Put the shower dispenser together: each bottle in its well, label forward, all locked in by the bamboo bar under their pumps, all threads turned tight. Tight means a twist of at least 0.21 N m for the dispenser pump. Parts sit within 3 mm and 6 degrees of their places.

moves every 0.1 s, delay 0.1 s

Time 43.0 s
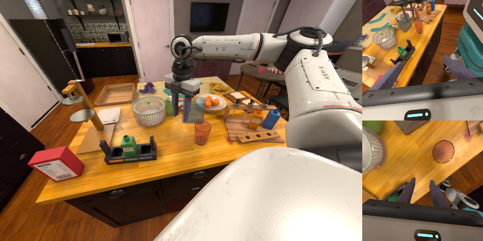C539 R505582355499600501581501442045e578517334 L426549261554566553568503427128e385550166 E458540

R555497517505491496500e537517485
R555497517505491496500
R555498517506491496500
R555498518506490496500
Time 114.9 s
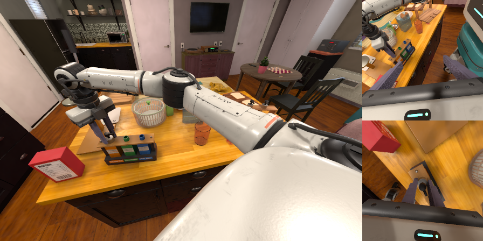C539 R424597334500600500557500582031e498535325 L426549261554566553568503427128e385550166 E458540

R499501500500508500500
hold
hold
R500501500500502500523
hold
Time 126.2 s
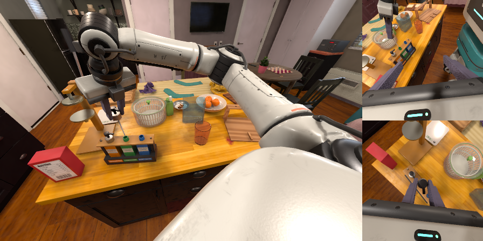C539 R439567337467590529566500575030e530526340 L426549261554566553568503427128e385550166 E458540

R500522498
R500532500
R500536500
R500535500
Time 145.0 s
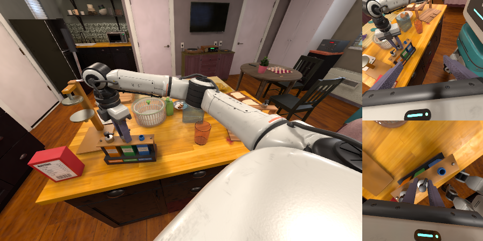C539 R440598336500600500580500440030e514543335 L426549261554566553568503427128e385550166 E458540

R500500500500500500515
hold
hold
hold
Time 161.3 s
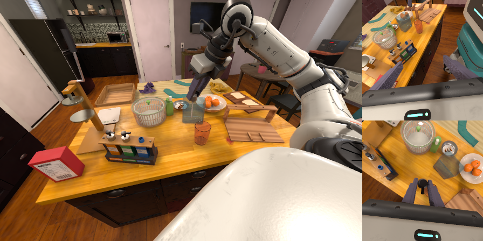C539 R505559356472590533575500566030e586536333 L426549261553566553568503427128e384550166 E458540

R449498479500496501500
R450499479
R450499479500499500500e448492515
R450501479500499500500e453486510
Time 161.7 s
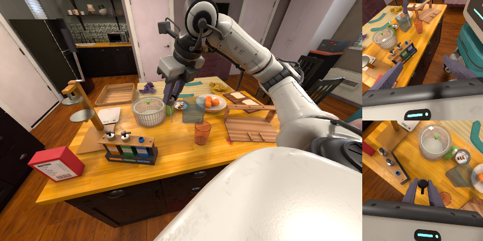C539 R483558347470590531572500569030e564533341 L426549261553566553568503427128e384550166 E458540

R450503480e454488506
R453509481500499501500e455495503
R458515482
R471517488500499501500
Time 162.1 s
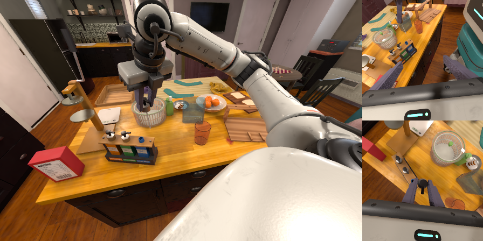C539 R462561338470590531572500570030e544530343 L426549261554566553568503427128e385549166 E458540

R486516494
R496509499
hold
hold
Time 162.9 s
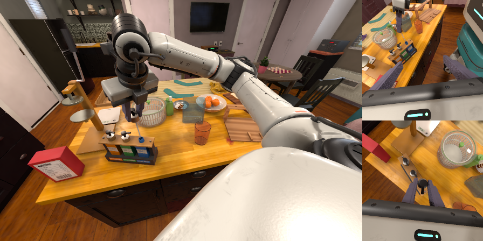C539 R456569335469590531571500570030e542534343 L426549261554566553568503427128e385549166 E458540

R500532500
R500536500
R500534500
R500526499
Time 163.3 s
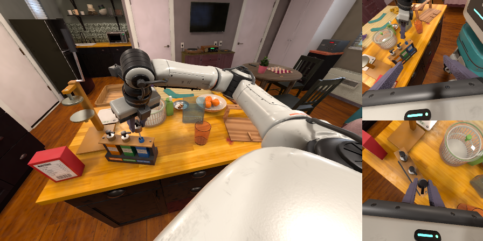C539 R456584335469590531571500570030e544541343 L426549261554566553568503427128e385549166 E458540

R500517500
R500512500
R500511500
R500511500
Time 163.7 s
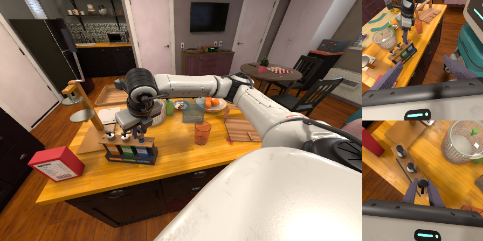C539 R456590335469590531571500570030e545544343 L426549261554566553568503427128e385549166 E458540

R500510500
R501509500
R501509500
hold
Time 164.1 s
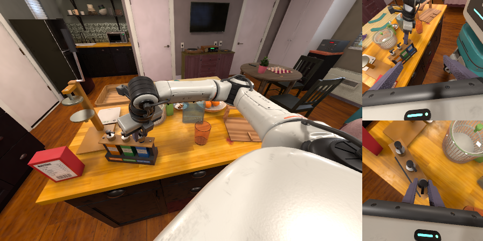C539 R456595335469590531571500570030e546546343 L426549261554566553568503427128e385549166 E458540

hold
R500501499499500499515
hold
hold
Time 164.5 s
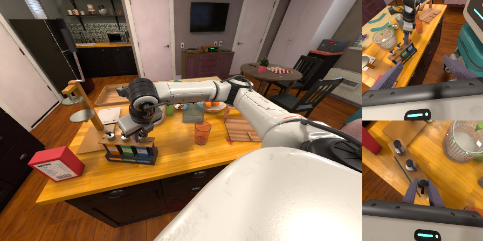C539 R456595335470590531571500570030e545546342 L426549261554566553568503427128e385549166 E458540

R500501500500500500500
hold
hold
R500500500499500500500
R500499500495500496500
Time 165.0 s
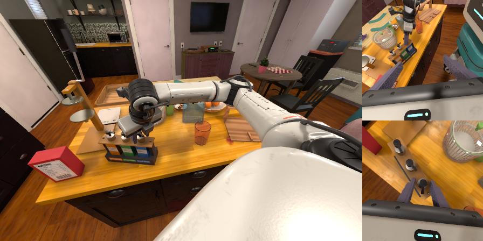C539 R456595335470590531571500570045e545546342 L426549261554566553568503427128e385549166 E458540

R501499500492500492500
R501499500490500490500
R501500499489500489500
R501500499489500490500
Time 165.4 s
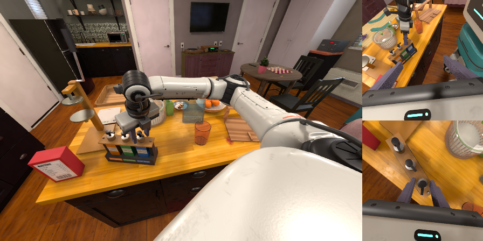C539 R457595335481596519571500570045e539544342 L426549261554566553568503427128e385549166 E458540

R501501499490500490500
R501502500490500490500
R501500500491499490500
R501490499494492494500
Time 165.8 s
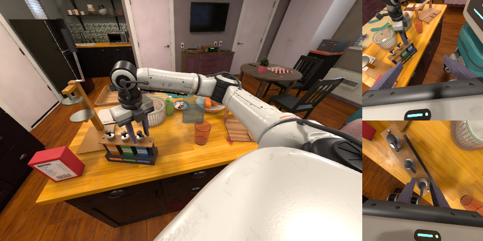C539 R457595334497600503571500570045e531543341 L426549261554566553568503427128e385549166 E458540

R500480499498484498500e497480501
R500475500500481500500e499474500
R500476501501479500500e501482500
R500486500500470500500e501484501 Le500499499
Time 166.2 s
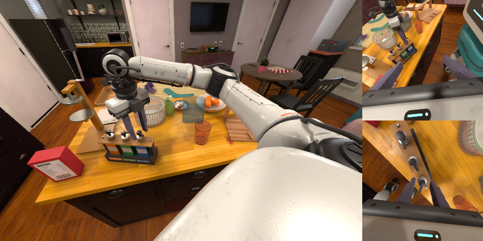C539 R457586334500600500553500585045e530534341 L426548261554566553568503427128e384549166 E458540

R500496500500461500500e503488500
R500500501500453500500e503496500
R499499500500448501500
R500500500500446500500
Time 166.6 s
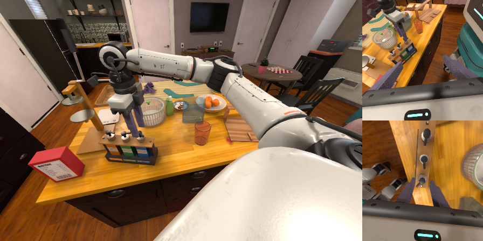C539 R457584334500600500494500600045e531532341 L426549261554566553568503427128e385550166 E458540

R500500500500445500500
R500501500500445500500
R500501500500445500500
R500500500500445500500
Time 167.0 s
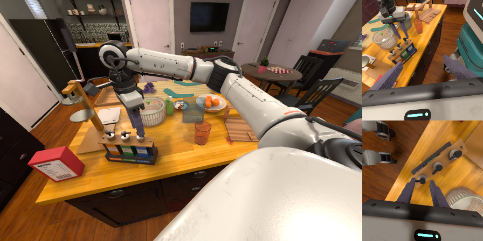C539 R457584334500600500423500564045e531533341 L426549261554566553568503427128e385550166 E458540

R500500500500445500500
R500500500500445500500
R500500500500445500500
R500500500500446500500
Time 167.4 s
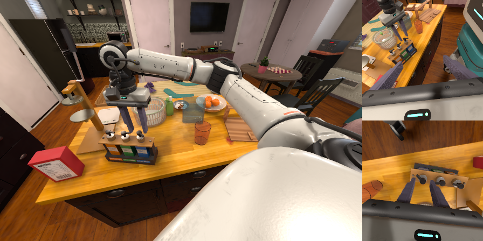C539 R457584334500600500401500486045e530534341 L426549261554566553568503427128e385550166 E458540

R500500500500446500500
R500500500500450500500
R500502500500456500500
R500511500500466500500
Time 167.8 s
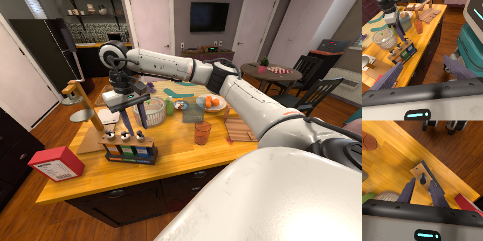C539 R457584334500600500438500421045e530534341 L426549261554566553568503427128e385550166 E458540

R500520500500475500500
R501525500501479500500
R500523500501482500500
R500514500500489500500
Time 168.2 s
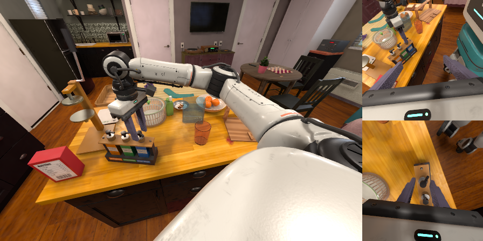C539 R457593334500600500472500404045e531539341 L426549261554566553568503427128e385550166 E458540

hold
hold
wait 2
R500500500500500500480
hold
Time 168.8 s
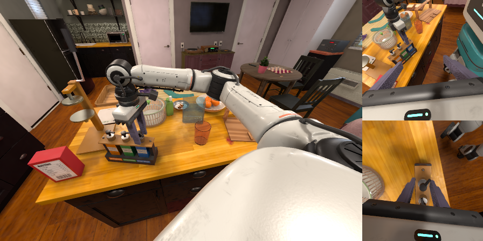C539 R457595334500600500479500402045e531539341 L426549261554566553568503427128e385550166 E458540

hold
hold
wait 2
R500500500500502500494
R500500500500510500500
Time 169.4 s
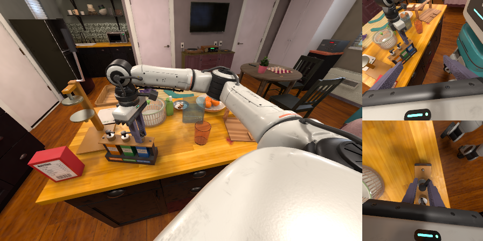C539 R457595334500600500478500402030e531539341 L426549261554566553568503427128e385550166 E458540

R500500499500520500500e500498500
R500500499500531500500
R500500500500540500500
R500500500500547500500
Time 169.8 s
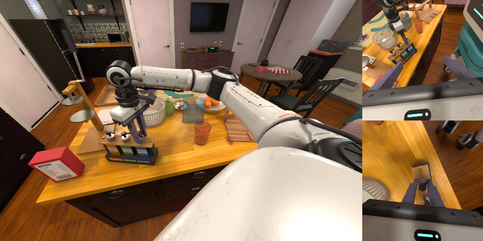C539 R457596334500600500445500416030e531540341 L426549261554566553568503427128e385550166 E458540

R500500500500551500500
R500500500500553500500
R500500500500553500500
R500501501500553500500
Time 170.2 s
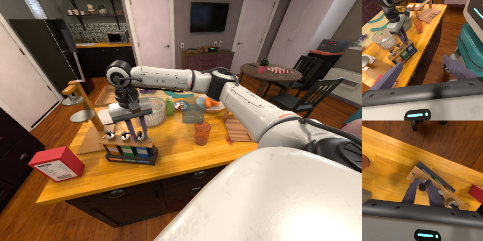C539 R457596334500600500403500477030e531540341 L426549261554566553568503427128e385550166 E458540

R500501501500553500500e502497500 Le500500499
R500501501500553500500
R501501500501552500500
R501501500501552500500
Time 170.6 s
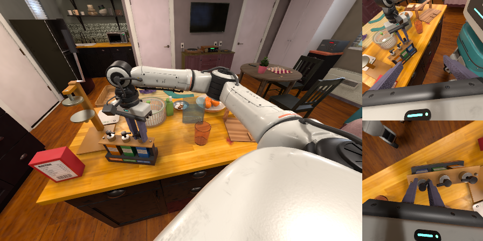C539 R457596334500600499415500553030e531540341 L426549261554566553568503427128e385550166 E458540

R501501501500553500500
R501501501500553500500
R501501500500553499500
R501501500500553499500
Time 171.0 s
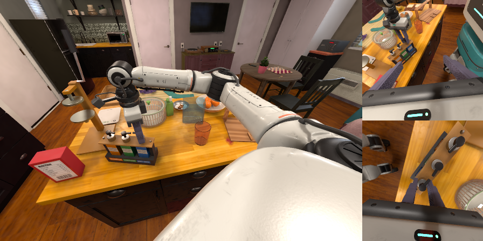C539 R457596334499600500478500598030e531541341 L426549261554566553568503427128e385550166 E458540

R501501500500553499500
R501501500500552499500
R501501500500552499500
R501501500500553499500
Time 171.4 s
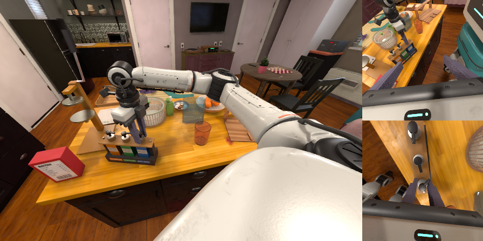C539 R457596334499600500554501584030e532541341 L426549261554566553568503427128e385550166 E458540

R501501500500553499500
R501501499500553499500
R501501499500553499500e499499500
R501501499500552499500
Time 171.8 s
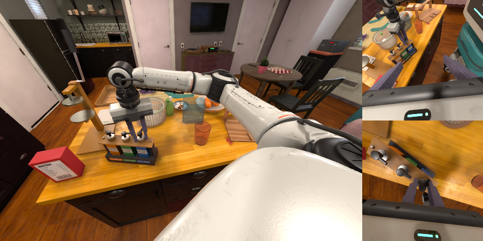C539 R457596334499600500598501521030e532541341 L426549261554566553568503427128e385550166 E458540

R500501500499552499500
R500501500499553499500
R500501500500552499500
R500501499500549499500
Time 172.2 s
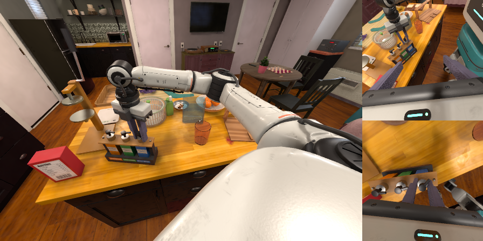C539 R457596334500600500584500446030e531541341 L426549261554566553568503427128e384550166 E458540

R500501500499545500500
R500501500499537500500
R500501500500527500500
R500501500500514499500
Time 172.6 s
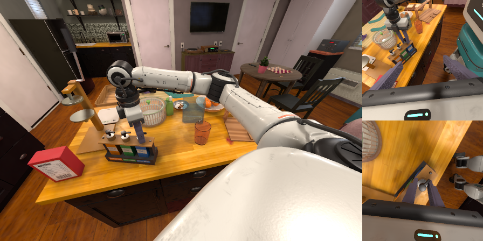C539 R457596334500600500538500407030e531542341 L426549261554566553568503427128e384550166 E458540

hold
R500501500499501500500
hold
hold
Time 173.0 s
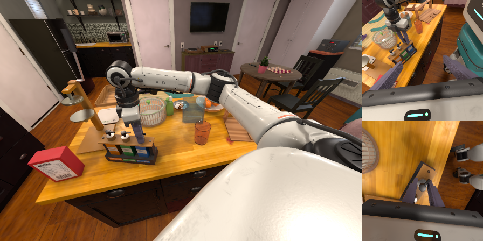C539 R457596334500600500529500404030e531542341 L426549261554566553568503427128e384550166 E458540

R500501500500499500515
hold
hold
hold
